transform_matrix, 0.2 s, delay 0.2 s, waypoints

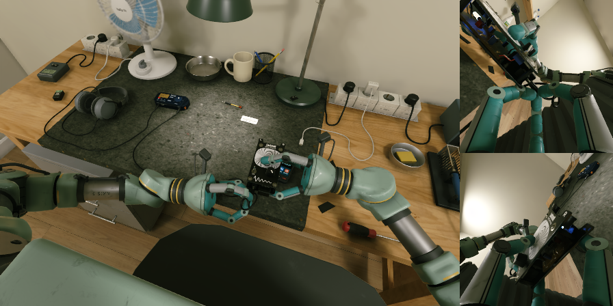R 435 57 160, -5 100 -1, 0 -1 -100, 57, tips 0 -10 146, 39 31 146, -38 32 147. L 346 63 140, 16 -98 10, -15 8 99, 1, tips 0 11 134, 5 -6 132, -6 -3 132. Camera 96 26 627, 58 20 -79, 33 -94 0
right matrix: 0.999 0.003 -0.053 0.435 0.053 -0.008 0.999 0.057 0.002 -1.000 -0.008 0.160; gripper: 0.057; thumb: 0.000 -0.010 0.146; index: 0.039 0.031 0.146; middle: -0.038 0.032 0.147
left matrix: 0.976 -0.151 0.155 0.346 0.169 0.081 -0.982 0.063 0.135 0.985 0.105 0.140; gripper: 0.001; thumb: 0.000 0.011 0.134; index: 0.005 -0.006 0.132; middle: -0.006 -0.003 0.132

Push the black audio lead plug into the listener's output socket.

right matrix: 0.998 -0.003 -0.056 0.433 0.056 0.000 0.998 0.057 -0.003 -1.000 0.000 0.160; gripper: 0.042; thumb: 0.000 0.007 0.136; index: 0.037 0.020 0.146; middle: -0.037 0.020 0.147
left matrix: 0.980 -0.123 0.155 0.356 0.172 0.151 -0.973 0.063 0.096 0.981 0.169 0.140; gripper: 0.000; thumb: 0.000 -0.003 0.124; index: -0.009 0.005 0.119; middle: 0.009 0.005 0.119
